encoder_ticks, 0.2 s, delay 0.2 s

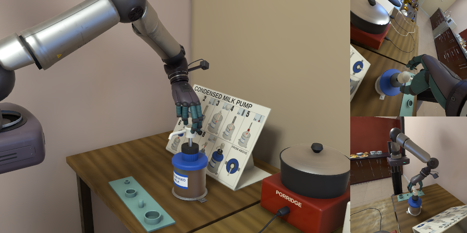R joints 9 65 40 68 115 -90 -36, 616 4 240, 0 0 -100, -24 -97 0, 59, tips 15 9 125, 24 83 126, 6 84 126, -10 41 63, -22 40 57. Torso joints 854. Base. Camera -54 -857 644, 55 77 -33, 81 -58 0
2156,2784,2502,2825,3352,1025,1638,59,15,9,125,24,83,126,6,84,126,-10,41,63,-22,40,57,854,0,0,2048

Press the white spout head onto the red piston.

2181,2636,2527,3076,3344,1092,1833,60,15,9,125,24,84,125,6,84,126,-10,41,66,-21,40,59,854,0,0,2048
